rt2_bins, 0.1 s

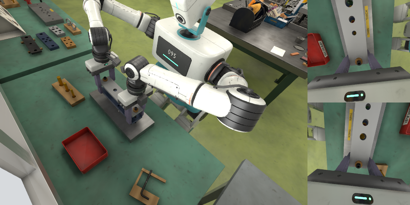R 406 -137 76, 0 0 -100, 100 7 0, 56. L 390 78 76, 0 0 -100, -100 -7 0, 56. Base. Camera 631 392 647, -48 -44 -76, -77 63 12

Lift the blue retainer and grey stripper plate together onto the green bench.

0 128 128 135 128 128 128 164 128 128 136 128 128 128 164 128 128 128
